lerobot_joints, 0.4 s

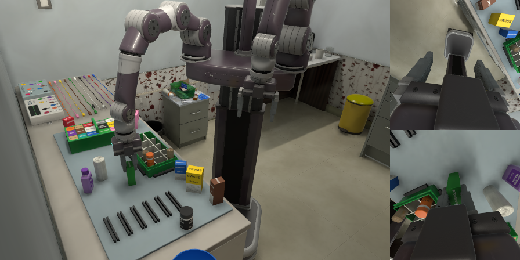R joints 17 63 19 79 0 19 -53, 469 -311 85, 0 0 -100, 60 -80 0, 27. L joints -18 11 24 122 0 23 18, 336 100 299, 0 0 -100, 0 -100 0, 94. Torso joints 870. Base. Camera 1185 134 718, -83 -24 -50, -28 96 2
{"right_j1.pos": 16.6, "right_j2.pos": 63.0, "right_j3.pos": 18.6, "right_j4.pos": 79.1, "right_j5.pos": -0.1, "right_j6.pos": 19.1, "right_j7.pos": -53.1, "right_grip.pos": 28, "left_j1.pos": -17.9, "left_j2.pos": 11.0, "left_j3.pos": 24.3, "left_j4.pos": 121.8, "left_j5.pos": -0.1, "left_j6.pos": 23.0, "left_j7.pos": 18.0, "left_grip.pos": 100, "t1.pos": 869.9, "forward.pos": 0.0, "left.pos": 0.0, "turn_left.pos": 0.0}

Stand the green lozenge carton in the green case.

{"right_j1.pos": 16.9, "right_j2.pos": 51.8, "right_j3.pos": 19.0, "right_j4.pos": 87.3, "right_j5.pos": -0.1, "right_j6.pos": 21.7, "right_j7.pos": -53.6, "right_grip.pos": 27, "left_j1.pos": -17.9, "left_j2.pos": 10.9, "left_j3.pos": 24.3, "left_j4.pos": 121.9, "left_j5.pos": -0.1, "left_j6.pos": 22.9, "left_j7.pos": 18.0, "left_grip.pos": 100, "t1.pos": 870.0, "forward.pos": 0.1, "left.pos": 0.1, "turn_left.pos": 0.0}
